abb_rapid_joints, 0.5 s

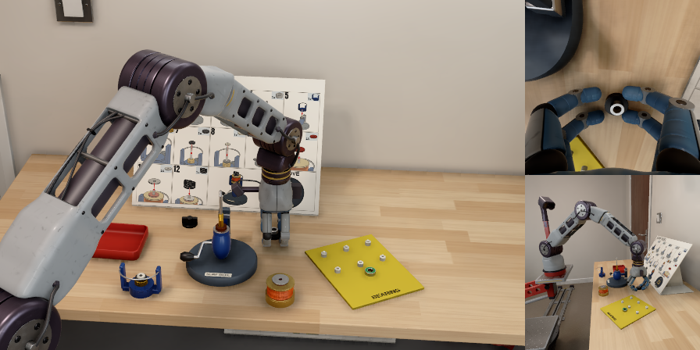R joints 32 50 79 1 51 -39, 874 -355 -3, 0 1 -100, 99 11 0, 25, tips 18 -21 130, 18 20 130, -18 21 130, -18 -20 130. Torso joints 334. Camera -517 -414 952, 87 5 -50, 7 -100 1
MoveAbsJ [32.2,50.4,78.5,0.6,51.2,-39.1], vmax, fine, tool0;
g_MoveTo 25.5;
Set_thumb [18.1,-21.0,130.2];
Set_index [18.4,20.4,130.4];
Set_middle [-18.4,20.5,130.2];
Set_ring [-18.4,-19.7,130.2];
Set_torso [333.8];

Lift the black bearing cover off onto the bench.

MoveAbsJ [32.2,50.4,78.4,0.7,51.3,-39.3], vmax, fine, tool0;
Set_thumb [18.1,-21.0,130.5];
Set_index [18.4,20.9,130.8];
Set_middle [-18.4,23.5,131.2];
Set_ring [-18.4,-23.2,131.1];
